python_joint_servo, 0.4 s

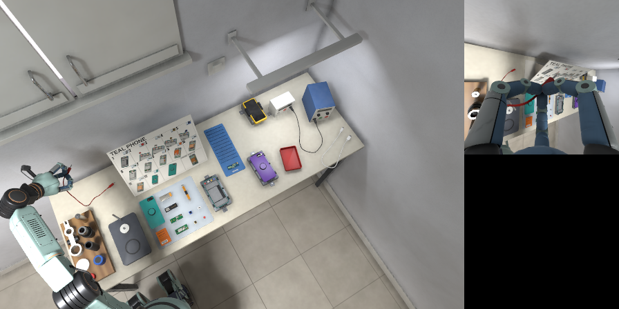R joints -3 10 65 142 -71 -55, 575 -120 413, 40 -56 -73, -52 -79 32, 4, tips 0 -8 133, 9 5 130, -10 7 132. Torso joints 157. Base. Camera -134 -368 1596, 29 -24 -92, -62 -79 1
arm.servo_j([-0.047, 0.174, 1.141, 2.480, -1.240, -0.963])
arm.gripper.move(0.004)
arm.move_thumb(0.000, -0.008, 0.133)
arm.move_index(0.009, 0.005, 0.130)
arm.move_middle(-0.010, 0.007, 0.132)
torso.move(0.157)
base.move(0.000, 0.000, 0.000)

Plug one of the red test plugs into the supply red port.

arm.servo_j([-0.014, 0.031, 1.144, 2.553, -1.116, -1.277])
arm.gripper.move(0.000)
arm.move_thumb(0.000, -0.005, 0.131)
arm.move_index(0.009, 0.005, 0.131)
arm.move_middle(-0.006, 0.003, 0.130)
